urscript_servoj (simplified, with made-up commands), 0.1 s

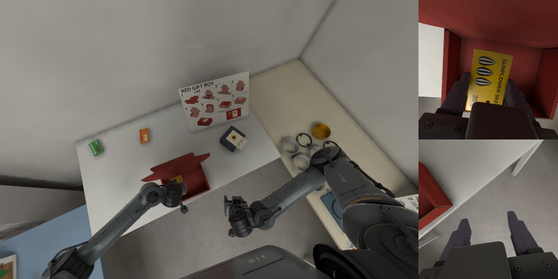R joints 37 37 -121 122 17 -90 116, 184 -128 152, 36 -13 -93, -34 -94 0, 61. L joints 19 34 -65 105 -52 -67 120, 325 116 125, 26 1 -97, 4 -100 0, 57. Torso joints 639. Base. Camera 213 -17 966, 35 -11 -93, -30 -95 0
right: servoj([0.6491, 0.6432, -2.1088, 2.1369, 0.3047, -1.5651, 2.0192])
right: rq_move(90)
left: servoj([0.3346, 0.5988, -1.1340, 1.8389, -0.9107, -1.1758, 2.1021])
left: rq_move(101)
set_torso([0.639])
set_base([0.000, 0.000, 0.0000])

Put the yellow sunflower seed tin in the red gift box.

right: servoj([0.6473, 0.6413, -2.1084, 2.1327, 0.3050, -1.5617, 2.0194])
left: servoj([0.3740, 0.5172, -1.2200, 1.7258, -0.7948, -1.1797, 2.0851])
left: rq_move(127)
set_torso([0.640])
